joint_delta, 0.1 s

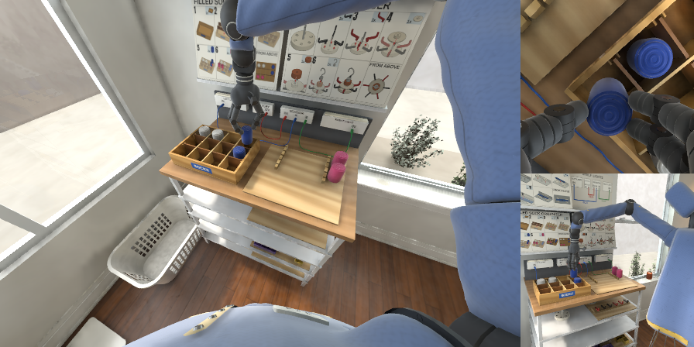R joints 119 12 -114 93 -71 28 57, 783 55 144, 0 2 -100, -38 92 2, 38, tips 0 -30 177, 15 30 177, -15 31 178. Torso joints 572. Camera 137 -3 548, 68 0 -73, 0 -100 0

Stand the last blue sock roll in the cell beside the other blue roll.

R486500490507517483508485t500504499i500498500m500494499
